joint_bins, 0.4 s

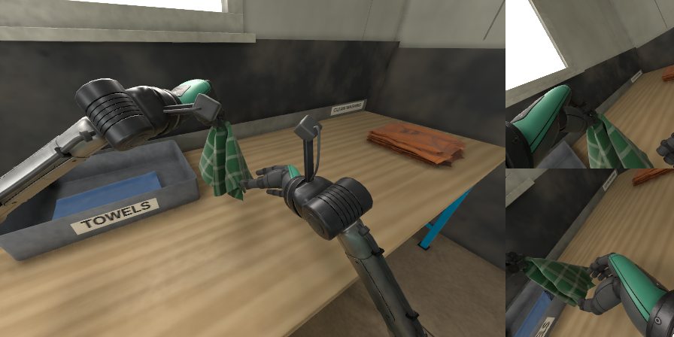R joints 36 13 -29 130 7 -82 107, 543 -1 193, 46 80 -38, 80 -56 -22, 52, tips 15 14 124, 21 80 125, 4 80 125, -13 81 122, -28 83 109. L joints 77 45 -48 121 28 -62 59, 606 74 306, 62 -30 -72, -73 10 -67, 0, tips 17 -40 125, 20 -54 127, 4 -49 126, -13 -47 122, -27 -49 109. Torso joints 179. Base. Head 0 20. Camera 187 0 444, 85 0 -53, 0 -100 0

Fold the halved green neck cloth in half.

130 124 123 125 120 126 131 136 128 128 128 128 128 128 128 128 128 128 128 128 128 128 128 128 128 128 128 128 128 128 0 128 128 128 128 128 128 128 128 128 128 128 128 128 128 128 128 128 128 128 128 128
